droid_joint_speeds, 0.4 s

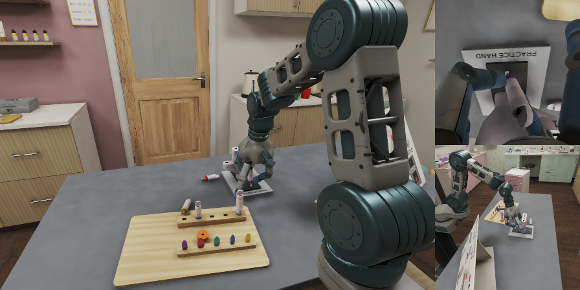R joints -3 1 16 115 2 39 -41, 623 15 919, 19 -2 -98, 73 67 13, 12, tips 0 -16 155, 100 0 155, 0 16 155, -99 0 155. Torso joints 579. Base. Camera 35 297 1322, 88 -25 -41, -27 -96 0

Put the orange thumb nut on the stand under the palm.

[-0.01, 0.00, -0.11, -0.05, 0.01, 0.16, 0.02, 1.00, 0.000, 0.000, 0.000, 0.000, 0.000, 0.000, 0.000, 0.000, 0.000, 0.000, 0.000, 0.000, 0.000, 0.000, 0.000, 0.000]
